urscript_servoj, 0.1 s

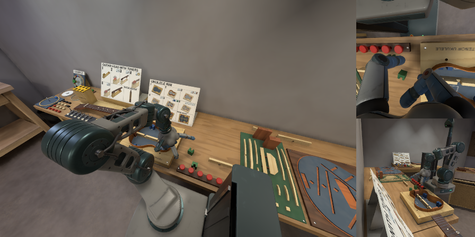R joints 25 68 -28 147 22 57 -64, 123 -247 116, -20 -2 -98, 66 -74 -12, 48, tips 0 -48 157, -24 0 99, 0 20 158, -126 0 136. Torso joints 577. Base. Head -69 43. Camera -31 86 694, 26 -68 -68, -94 -35 0
servoj([0.4326, 1.1848, -0.4809, 2.5609, 0.3759, 0.9998, -1.1118])
rq_move(178)
set_thumb([0.000, -0.048, 0.157])
set_index([-0.024, 0.000, 0.099])
set_middle([0.000, 0.020, 0.158])
set_ring([-0.126, 0.000, 0.136])
set_torso([0.577])
set_base([0.000, 0.000, 0.0000])
set_head([-1.2103, 0.7522])

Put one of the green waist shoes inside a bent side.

servoj([0.4036, 1.4868, -0.4537, 2.5392, 0.2794, 0.9218, -1.6480])
set_thumb([0.000, -0.047, 0.157])
set_index([-0.023, 0.000, 0.099])
set_middle([0.000, 0.019, 0.157])
set_head([-1.2086, 0.7519])
